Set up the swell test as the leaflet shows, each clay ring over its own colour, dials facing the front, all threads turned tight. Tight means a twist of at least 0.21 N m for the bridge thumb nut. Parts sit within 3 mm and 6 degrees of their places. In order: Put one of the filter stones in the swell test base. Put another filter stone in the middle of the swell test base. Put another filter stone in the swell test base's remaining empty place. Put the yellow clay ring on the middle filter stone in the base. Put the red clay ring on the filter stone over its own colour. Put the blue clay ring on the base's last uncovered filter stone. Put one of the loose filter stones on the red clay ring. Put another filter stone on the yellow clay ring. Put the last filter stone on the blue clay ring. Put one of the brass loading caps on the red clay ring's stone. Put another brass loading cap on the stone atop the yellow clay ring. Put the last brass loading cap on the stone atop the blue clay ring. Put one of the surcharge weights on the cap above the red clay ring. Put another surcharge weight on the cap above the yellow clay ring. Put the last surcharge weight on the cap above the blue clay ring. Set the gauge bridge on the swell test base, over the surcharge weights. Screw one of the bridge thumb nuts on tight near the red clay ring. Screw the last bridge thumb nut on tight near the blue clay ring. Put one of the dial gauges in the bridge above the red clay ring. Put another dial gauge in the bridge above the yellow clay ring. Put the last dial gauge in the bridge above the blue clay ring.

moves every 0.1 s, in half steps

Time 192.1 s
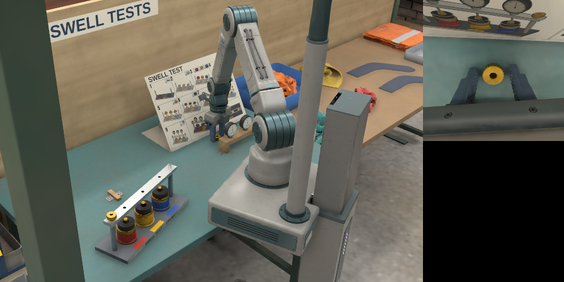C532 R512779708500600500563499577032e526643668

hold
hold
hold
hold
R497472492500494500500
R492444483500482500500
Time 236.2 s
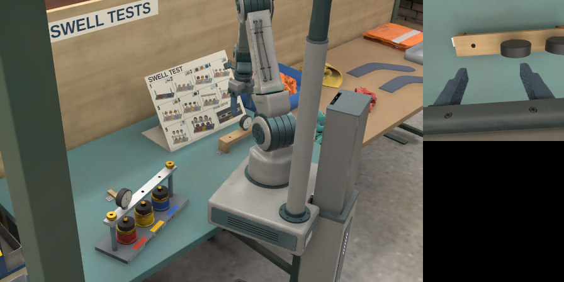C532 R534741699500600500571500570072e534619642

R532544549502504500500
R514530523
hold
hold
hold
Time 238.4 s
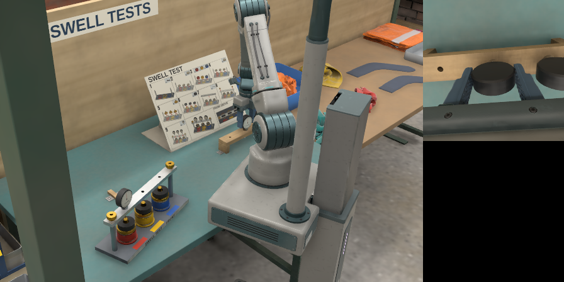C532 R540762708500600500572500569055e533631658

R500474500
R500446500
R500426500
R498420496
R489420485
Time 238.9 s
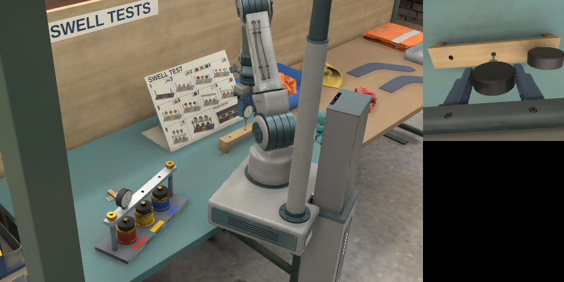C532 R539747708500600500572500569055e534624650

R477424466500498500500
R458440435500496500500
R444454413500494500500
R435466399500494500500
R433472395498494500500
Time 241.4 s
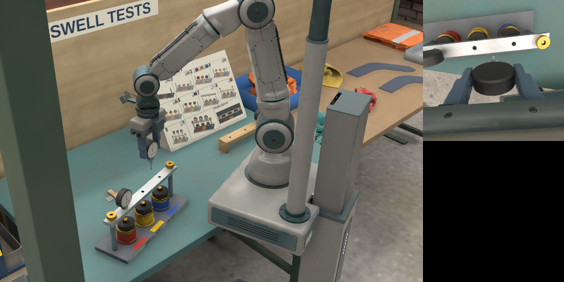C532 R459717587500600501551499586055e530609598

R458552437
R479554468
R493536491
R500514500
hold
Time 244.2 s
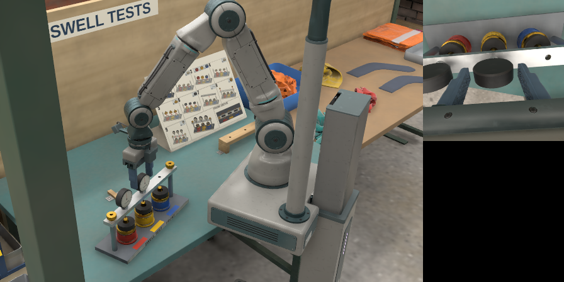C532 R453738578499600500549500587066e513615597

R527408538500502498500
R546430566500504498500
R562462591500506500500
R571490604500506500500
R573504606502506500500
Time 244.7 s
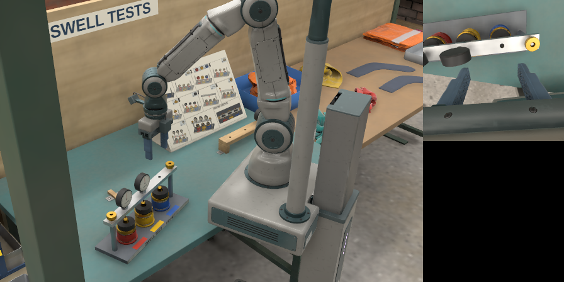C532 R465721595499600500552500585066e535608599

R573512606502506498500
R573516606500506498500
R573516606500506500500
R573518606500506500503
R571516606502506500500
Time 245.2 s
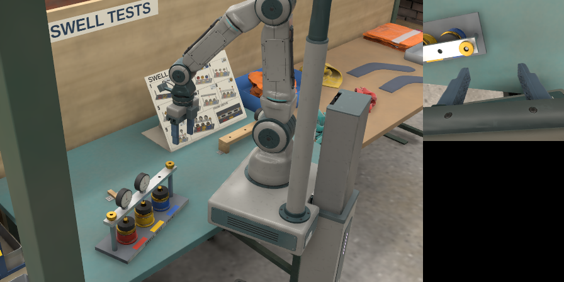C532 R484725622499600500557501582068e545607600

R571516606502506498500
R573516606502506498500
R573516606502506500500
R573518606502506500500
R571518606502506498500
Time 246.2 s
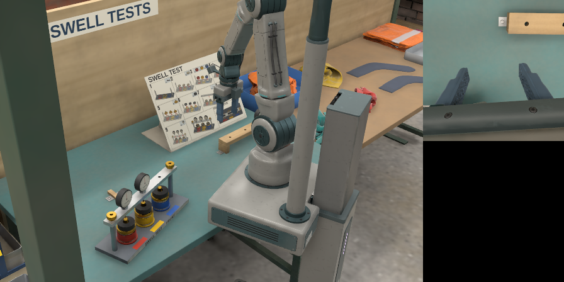C532 R519733672500600500565500576069e539610618

R572516608502506500503
R573516606502506500500
R573516606500506500500
R571518606500506498500
R571522606502506500500
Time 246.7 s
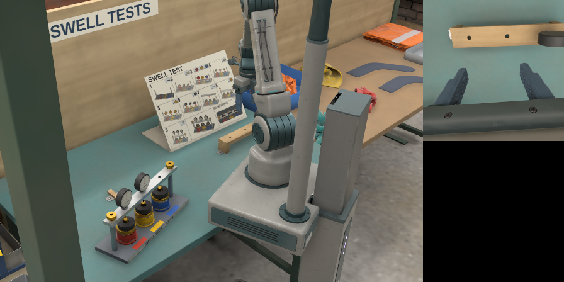C532 R540738701500600499569500572072e537617639

R571528602502506500500e503548586
R566536595502506500500e507554586
R551544574
R532546549
R516530523500502500500
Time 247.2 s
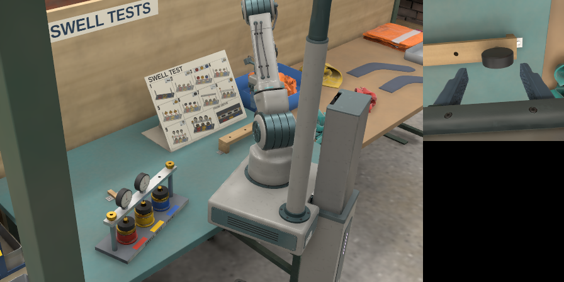C532 R555747722500600500572500570072e539629658

hold
hold
R500498498502500500500
hold
R498500500
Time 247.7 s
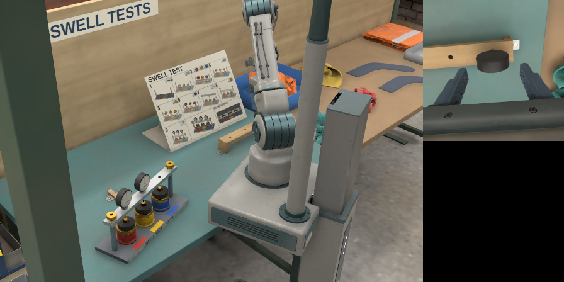C532 R555749723500600500572500569072e539630659

R498508500
R500526500
R500540500
R500546500
R500544500
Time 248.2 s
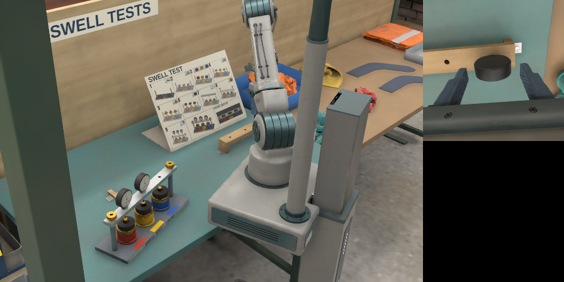C532 R555754723500600500572500569072e539634663

R500542498
R500532500
hold
hold
hold
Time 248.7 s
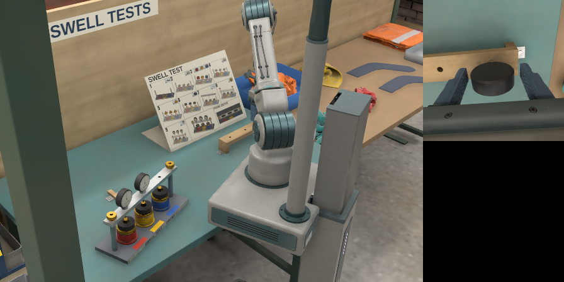C532 R555762723500600500572500569072e540637666

R500500498500500500473
hold
hold
hold
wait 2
R500472500
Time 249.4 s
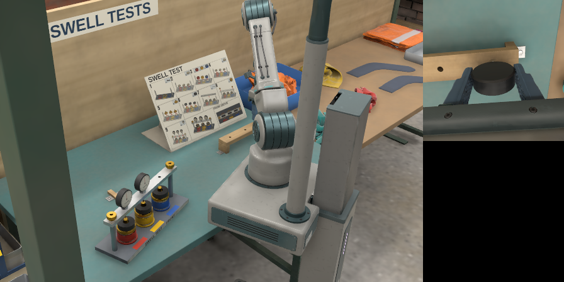C532 R555762723500600500572499569055e540637666

R500442500
R500420500
R498416496
R482418479500498500500
R468424455500496500500
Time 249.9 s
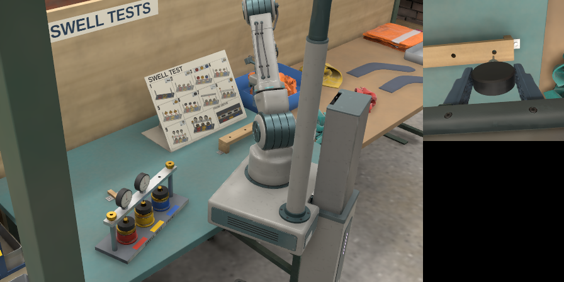C532 R554744722500600501572499569055e539628656

R447440424500494500500
R434454405500494500500
R425468396498494500500
R424474392498494500500
R424476392498492500500
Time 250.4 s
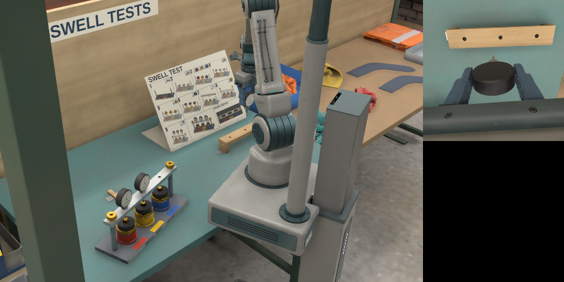C532 R540733702500600501569499573055e537615634

R422476392498492500500
R422478392500492500500
R422478392500492500500
R422478392498492500500
R422476392498494500500
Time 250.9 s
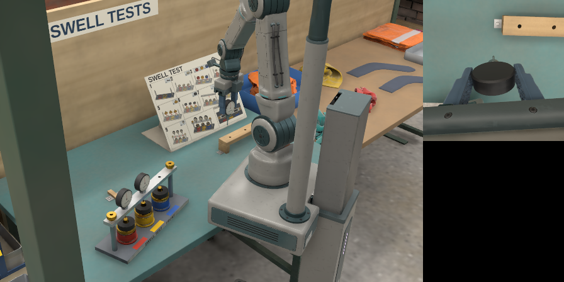C532 R518727672500600501563499578055e542608612

R422478392498494500500
R422478392500492500500
R422478390498492500500
R422476392498492502500
R422476392498494502500
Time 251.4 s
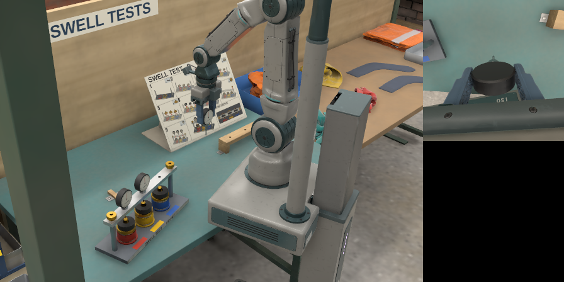C532 R499722645500600501558499581055e550607601

R422478392500494500500
R420478393498492500500
R420478393498492500500
R420482391498492500500
R420492391498492500500
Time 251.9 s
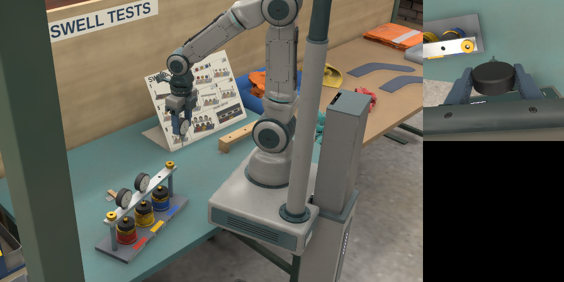C532 R481717621500600501554499584055e548607598

R423512394498494500500
R427532404498494502500
R448552432
R471558462
R489540487498498500500
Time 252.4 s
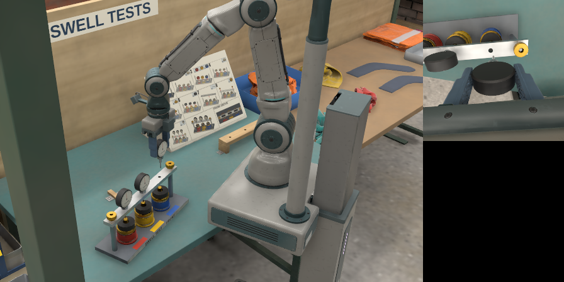C532 R465725598500600501549499587055e532609600

hold
R498500500
hold
R500500500
R500506500
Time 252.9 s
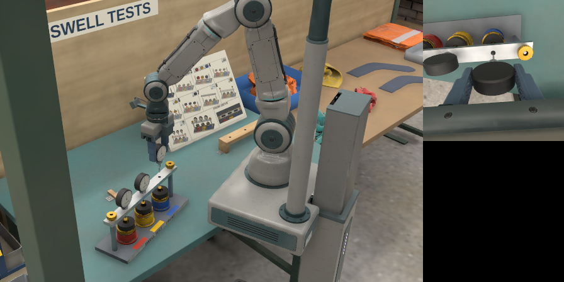C532 R464727598500600500549500587055e529609601

R500518500
R498530500
R498536500
R500532500
R502526500
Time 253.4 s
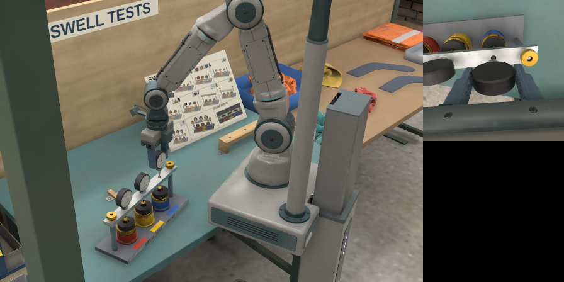C532 R464734598500600500549500587055e524611602

R502520500
R500518500
R498518500
R500518500
R500516500
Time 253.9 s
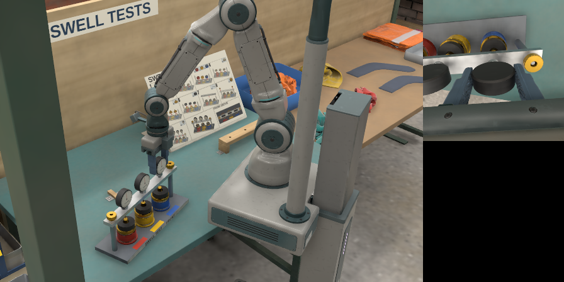C532 R464740598500600500549500587055e519612603

R500510500
R500508500500500500511
hold
hold
hold
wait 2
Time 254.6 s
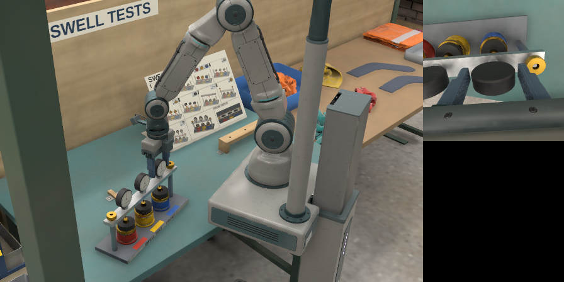C532 R464741597500600500549500587066e518613603

R502472502
R504442502500500500503
R518414500
R536404499500500500509
R564410500
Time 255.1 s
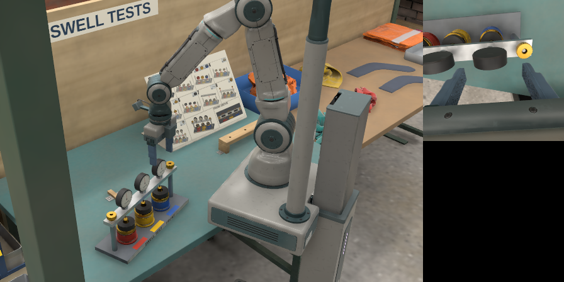C532 R467726598500600500549500587078e533609600

R589422502500500500508
R601436503
R600444501500500498504
R582458501
R560470501
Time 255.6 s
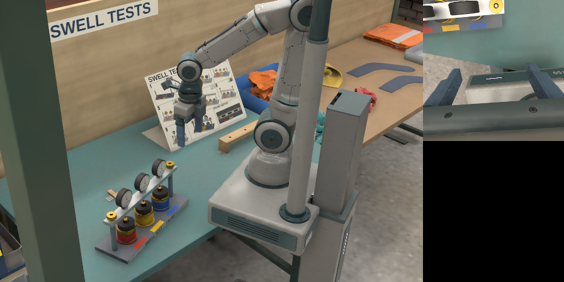C532 R490710598499600500549500587090e566608591

R532484501
hold
hold
hold
R500500500
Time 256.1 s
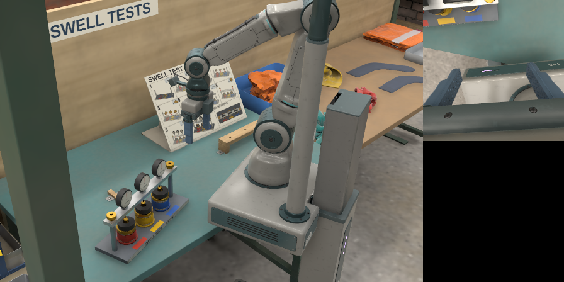C532 R494708598500600500549500587090e572609590

hold
hold
hold
hold
hold
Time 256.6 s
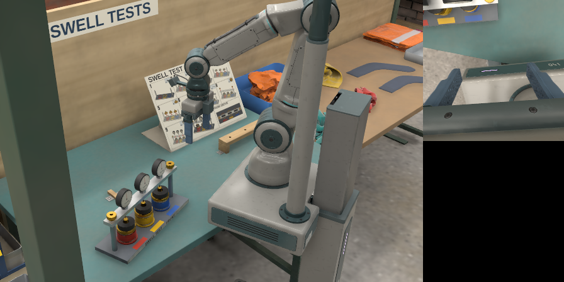C532 R494708598500600500549500587090e572609590

hold
hold
hold
hold
hold
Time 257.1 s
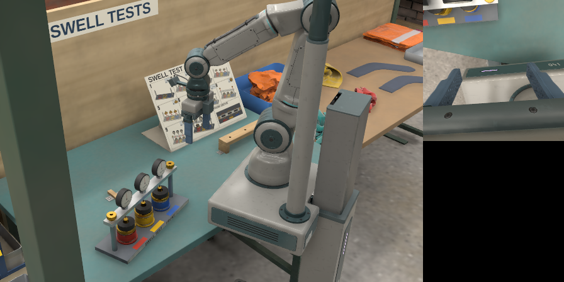C532 R494708598500600500549500587090e572609590

done
